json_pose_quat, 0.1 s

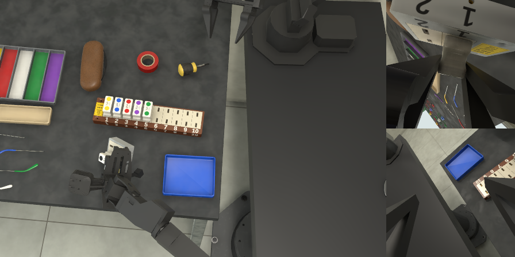R 271 -305 270, 17 82 -55, 88 -38 -29, 66. L 545 -40 101, 32 -68 -66, 18 73 -66, 21. Camera 385 389 1304, -4 -40 -92, -100 -1 4
{"right": {"position": [0.271, -0.305, 0.270], "rotation": [0.360, -0.771, -0.425, -0.309], "gripper": 0.066}, "left": {"position": [0.545, -0.040, 0.101], "rotation": [0.188, 0.025, 0.911, -0.366], "gripper": 0.021}}

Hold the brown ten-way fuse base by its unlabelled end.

{"left": {"position": [0.535, -0.025, 0.101], "rotation": [0.094, -0.112, 0.920, -0.364], "gripper": 0.011}}
